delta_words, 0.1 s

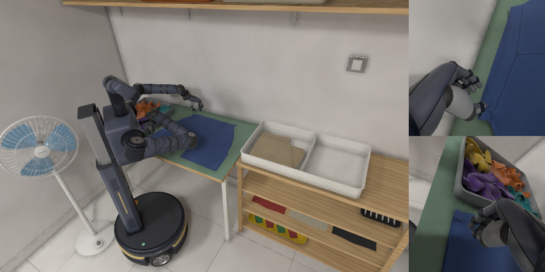R -468 1040 1457, -1 100 0, -61 0 79, 0, tips 12 46 122, 25 54 126, 3 57 126, -12 57 122, -29 60 111. L -154 1055 1745, 0 100 -1, -98 0 -19, 27, tips 14 -26 124, 22 -68 127, 4 -66 126, -12 -65 122, -28 -68 110. Base. Camera 1880, -6 60 80, 100 9 0

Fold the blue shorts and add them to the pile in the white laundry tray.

R left 5 down 2 away 5 open 56t498463502i501531501m500525501r500526500l501526499 L left 3 down 1 away 1 cw 4 open 35t500519500i500482499m500483500r500484500l500483500 B500500500
